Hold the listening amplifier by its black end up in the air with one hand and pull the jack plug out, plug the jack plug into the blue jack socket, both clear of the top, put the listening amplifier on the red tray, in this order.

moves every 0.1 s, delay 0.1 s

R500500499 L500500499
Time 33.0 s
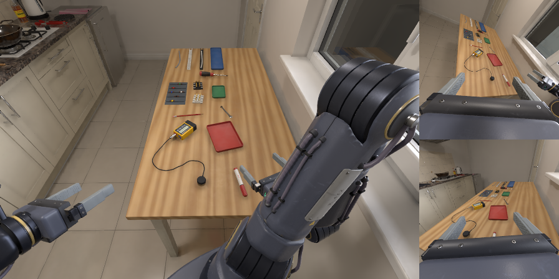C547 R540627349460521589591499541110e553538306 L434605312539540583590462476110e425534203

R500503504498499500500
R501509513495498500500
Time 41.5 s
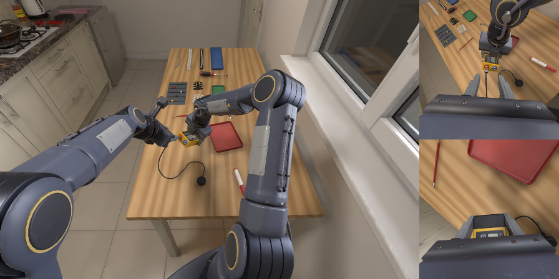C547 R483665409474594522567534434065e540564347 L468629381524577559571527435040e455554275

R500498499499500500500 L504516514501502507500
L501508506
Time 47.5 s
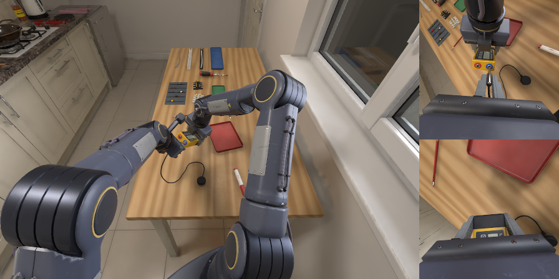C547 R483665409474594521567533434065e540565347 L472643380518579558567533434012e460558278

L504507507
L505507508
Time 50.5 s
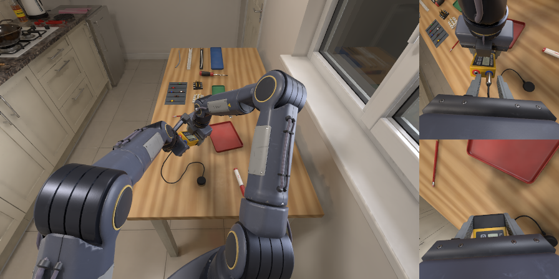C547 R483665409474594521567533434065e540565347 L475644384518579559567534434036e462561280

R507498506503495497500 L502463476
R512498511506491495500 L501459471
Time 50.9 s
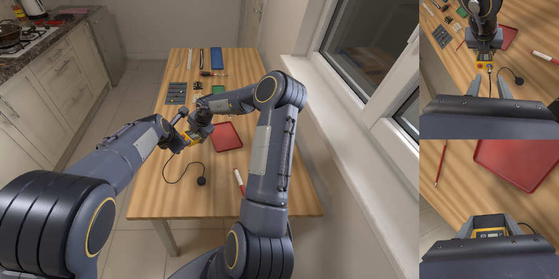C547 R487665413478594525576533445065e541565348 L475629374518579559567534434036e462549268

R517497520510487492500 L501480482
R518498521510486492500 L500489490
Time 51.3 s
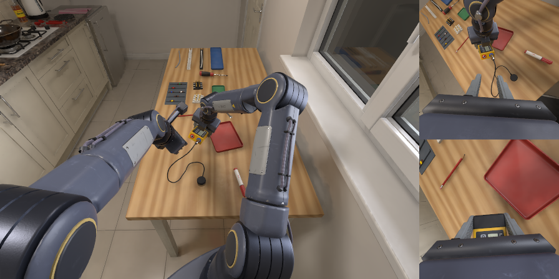C547 R494665422482592535589530465065e543567348 L476624369518579559567534434036e462545263

R518496520510486492500
R518497520510487492500
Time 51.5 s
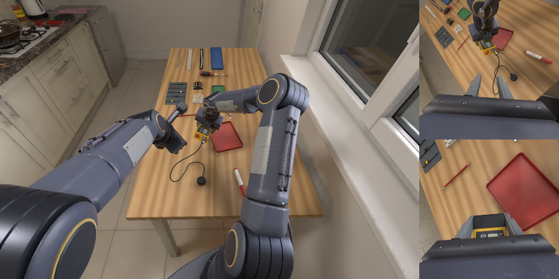C547 R498664427484590539594527477065e544568349 L476624369518579559567533434036e462545263

R517497519510487493500
R517497518509487493500
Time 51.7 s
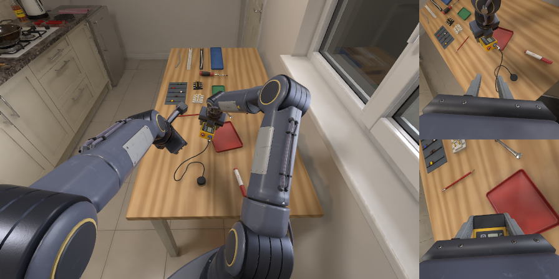C547 R501664431485588544596523487065e545569349 L476624369518579559567533434036e462545263

R518497519510486492500
R517497520510486492500
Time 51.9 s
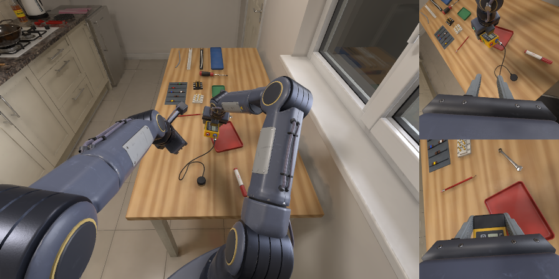C547 R505664436485586549598518499065e547571349 L476624369518579559567533434036e462545263

R516499519510486492500
R517502519510486492500
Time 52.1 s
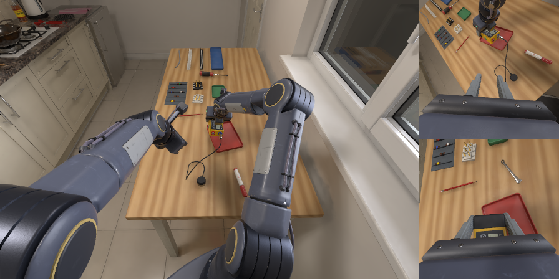C547 R509664440485583554599512510065e549573350 L476624369518579559567533434036e462545263

R516507518509487492500
R513516515507490494500
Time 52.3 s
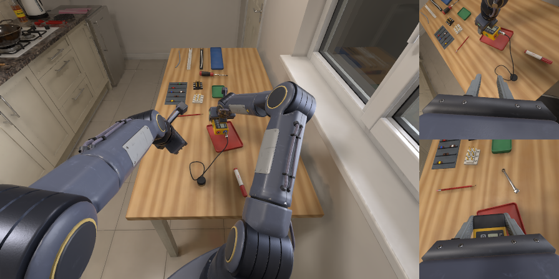C547 R512666444484580558598505520065e551576351 L476624369518579559567533434036e462545263

R509526510505493496500
R505531504503496498500
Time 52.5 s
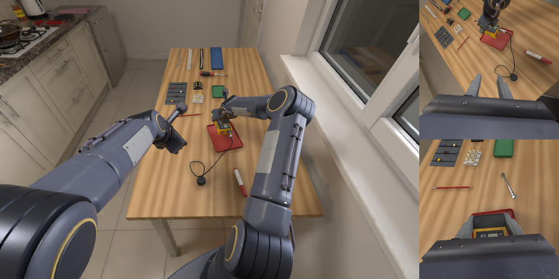C547 R514671447483578560597501526065e552580353 L476624369518579559567533434036e462545263

R501528500
R499521498
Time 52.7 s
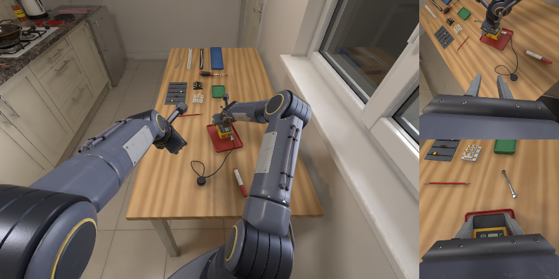C547 R515678447483578560596500527065e551584355 L476624369518579559567533434036e462545263

R499514498500500499510
R500507498
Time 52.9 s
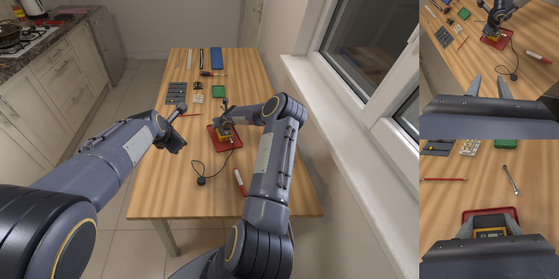C547 R514681447483578560596500527065e550586356 L476624369518579559567533434036e462545263

hold
hold
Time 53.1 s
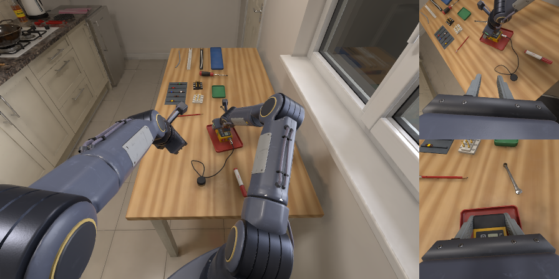C547 R514682447483578560596500527065e549586356 L476624369518579559567533434036e462545263

hold
hold
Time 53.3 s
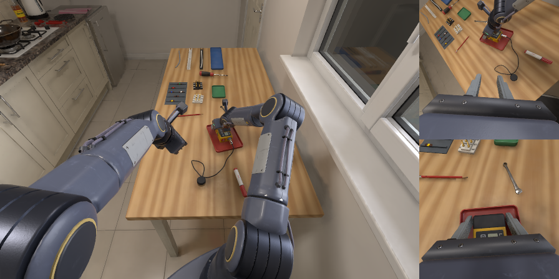C547 R515682447483578560596500527075e549586356 L476624369518579559567533434036e462545263

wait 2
R500491497
R500482495501500500506
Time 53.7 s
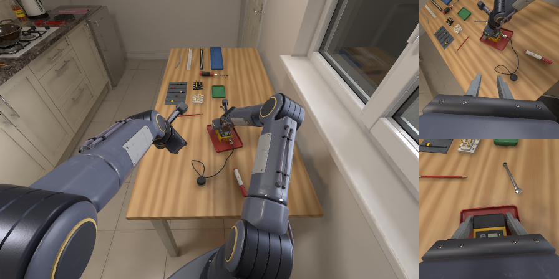C547 R514681447483578560596500527075e549586356 L476624369518579559567533434036e462545263

R501471492
R502466488500500500514
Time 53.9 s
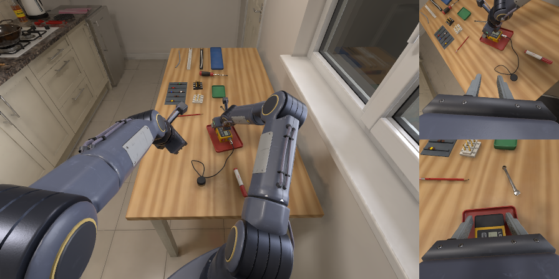C547 R515676446483578561596500527075e550581354 L476624369518579559567533434036e462545263

R503461481
R503461474500500500521
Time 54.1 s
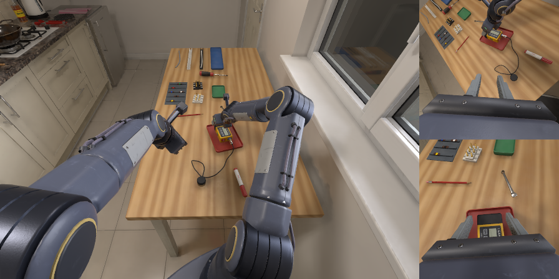C547 R515668443483578561596500527089e552575350 L476624369518579559567533434036e462545263

R503462470
R504466470500500500504
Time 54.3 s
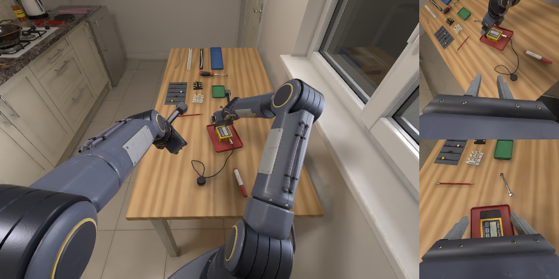C547 R516660437483577561596499527096e553567345 L476624369518579559567533434036e462545263

R503472476
R502480483
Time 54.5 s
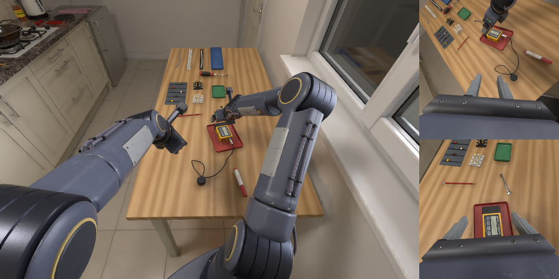C547 R517654432483577561596499527100e554561340 L476624369518579559567533434036e462545263

R500491491
hold
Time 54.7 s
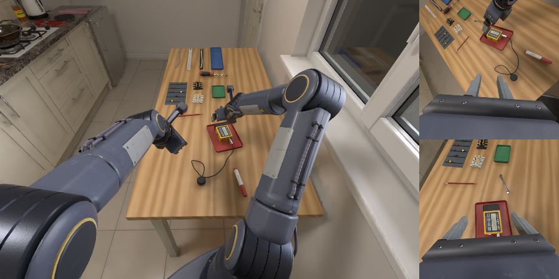C547 R517652430483577561596499527100e554559338 L476624369518579559567533434036e462545263

hold
R500498499
hold
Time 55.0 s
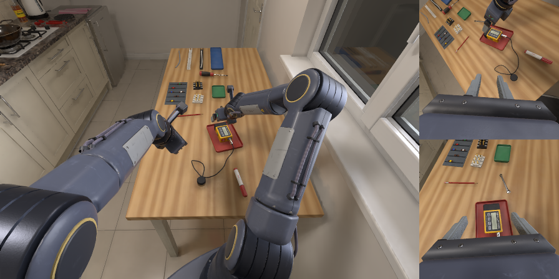C547 R517652430483578561596500527100e554559338 L476624369518579559567533434036e462545263

hold
hold
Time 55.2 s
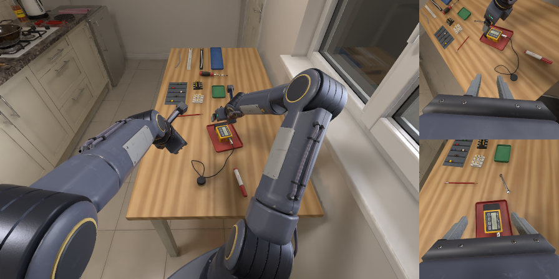C547 R517652430483578561596500527100e555559338 L476624369518579559567533434036e462545263

hold
hold
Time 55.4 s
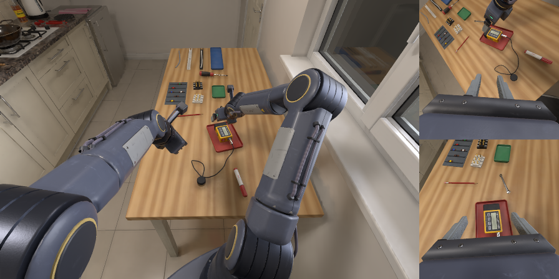C547 R517652430483578561596500527100e555559338 L476624369518579559567533434036e462545263

hold
hold
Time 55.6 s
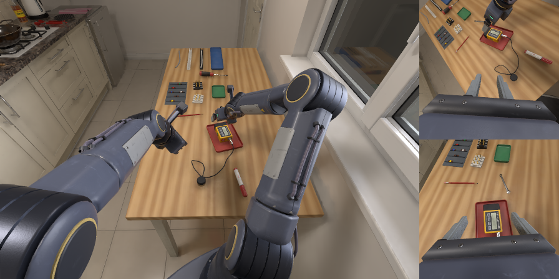C547 R517652430483578561596500527100e555559338 L476624369518579559567533434036e462545263

hold
hold
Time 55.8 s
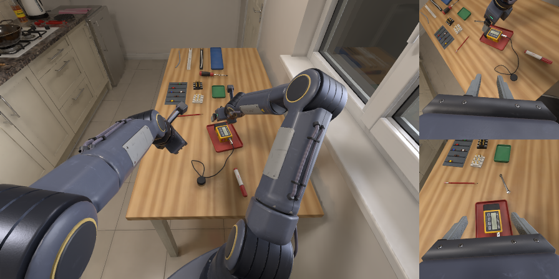C547 R517652430483578561596500527100e555559338 L476624369518579559567533434036e462545263

done
